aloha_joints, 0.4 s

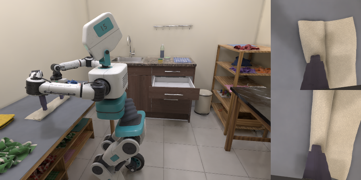R joints 102 25 -97 83 -79 89 -31, 512 -111 822, 0 0 -100, 100 -3 0, 0. L joints 102 22 -98 80 102 -89 145, 519 99 822, 0 0 -100, 100 -4 0, 0. Torso joints 200. Base. Camera -286 1062 1351, 13 -93 -35, -99 -13 -2
[1.781, 0.389, -1.711, 1.398, 1.773, -1.545, 2.528, 0.00, 1.772, 0.433, -1.690, 1.444, -1.383, 1.560, -0.539, 0.00, 0.200, 0.000, 0.000, 0.000]

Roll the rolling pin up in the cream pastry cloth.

[1.780, 0.389, -1.711, 1.400, 1.772, -1.543, 2.529, 0.00, 1.794, 0.430, -1.676, 1.433, -1.366, 1.588, -0.543, 0.00, 0.200, 0.000, 0.000, 0.001]
